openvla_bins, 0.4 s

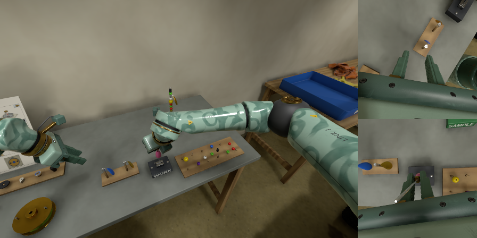R -83 106 598, -25 43 87, 83 -36 42, 13. L -345 132 543, 33 46 82, 68 48 -55, 35. Base. Camera 1463, 0 -75 -66

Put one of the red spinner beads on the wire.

128 132 131 128 127 129 57 128 128 128 128 128 128 80 128 128 128
